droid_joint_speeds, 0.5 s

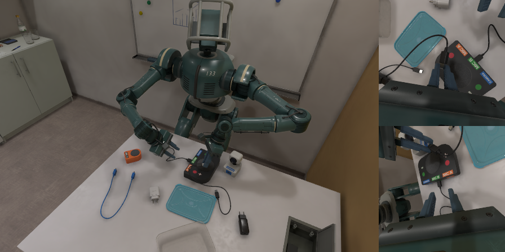R joints 72 16 -71 75 -74 89 -23, 440 34 123, -41 45 -79, 88 -4 -48, 32. L joints 85 62 -95 130 -117 66 17, 419 182 103, 39 -19 -90, -80 -56 -23, 11. Torso joints 241. Base. Camera 1086 403 907, -70 -32 -64, -44 90 3

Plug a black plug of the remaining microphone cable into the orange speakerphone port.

[0.00, 0.00, 0.00, 0.00, 0.00, 0.00, 0.00, 0.71, 0.04, -0.20, -0.09, -0.22, 0.43, -0.32, -1.28, 1.00, 0.000, 0.000, 0.000, 0.000]
